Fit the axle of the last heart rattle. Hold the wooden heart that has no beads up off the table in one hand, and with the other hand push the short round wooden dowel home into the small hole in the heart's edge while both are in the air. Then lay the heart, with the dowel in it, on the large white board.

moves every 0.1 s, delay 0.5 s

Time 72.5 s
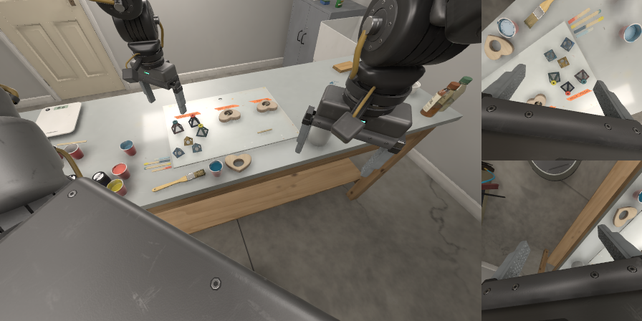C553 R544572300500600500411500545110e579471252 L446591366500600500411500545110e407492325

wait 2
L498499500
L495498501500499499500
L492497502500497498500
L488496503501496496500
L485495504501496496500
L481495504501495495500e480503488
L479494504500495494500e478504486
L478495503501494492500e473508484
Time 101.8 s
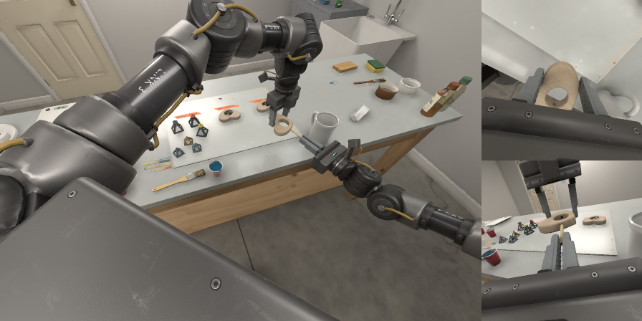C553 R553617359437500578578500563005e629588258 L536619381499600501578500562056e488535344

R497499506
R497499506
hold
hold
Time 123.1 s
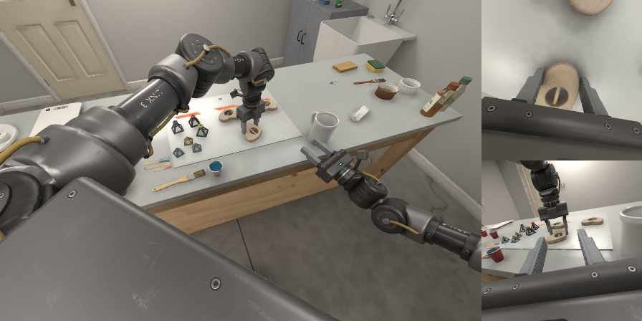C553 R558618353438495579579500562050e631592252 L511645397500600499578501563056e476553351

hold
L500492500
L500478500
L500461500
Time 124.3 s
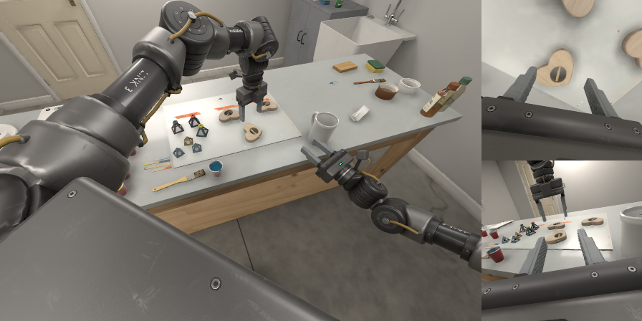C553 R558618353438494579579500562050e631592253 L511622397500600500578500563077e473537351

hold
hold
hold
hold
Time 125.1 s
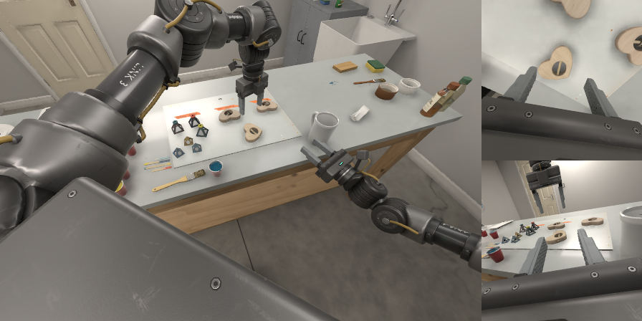C553 R558618353438495579579500562050e631592253 L511618397500600499578501563077e473535351

hold
hold
hold
hold
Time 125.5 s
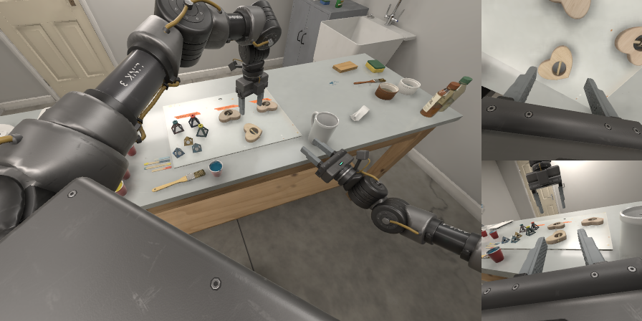C553 R558618353438495579579500562050e631592252 L511618397500600499578501563077e473535351

done
